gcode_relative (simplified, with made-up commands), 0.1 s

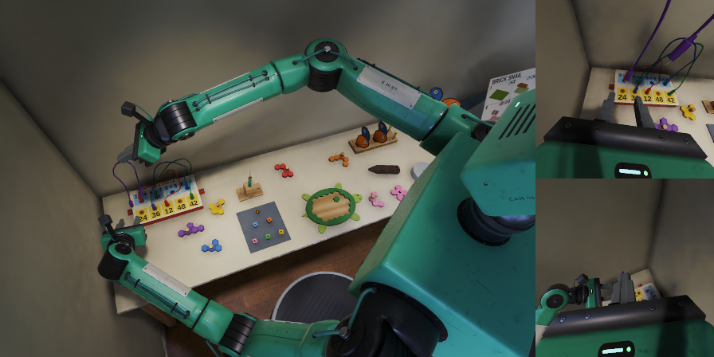R 773 205 418, 56 56 -62, 71 -70 0, 0. L 760 288 174, 64 -49 -59, -61 -79 1, 35. Base. Camera 217 380 1108, 28 -45 -85, -79 -61 6

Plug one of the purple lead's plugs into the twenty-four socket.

T1 G91 G1 X4.4 Y5.8 Z-9.3 A0.0 B0.0 C-0.3 S0.0
T2 G91 G1 X1.6 Y-1.3 Z-3.6
